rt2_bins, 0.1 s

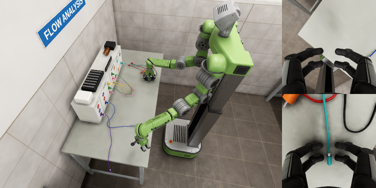R 494 -283 -1, -1 0 -100, -98 -20 1, 27, tips 18 -22 130, 18 22 130, -18 21 130, -18 -21 130. L 438 496 99, 0 -1 -100, 69 -72 0, 26, tips 18 21 130, 18 -21 131, -18 -22 130, -18 21 131. Base. Camera 366 956 1284, 11 -62 -78, -98 -18 0

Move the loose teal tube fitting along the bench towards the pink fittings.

0 128 128 128 128 128 128 205 128 130 128 128 126 128 128 126 128 128 130 128 128 128 128 128 128 128 201 128 128 128 128 128 128 128 128 128 128 128 128 128 128 128
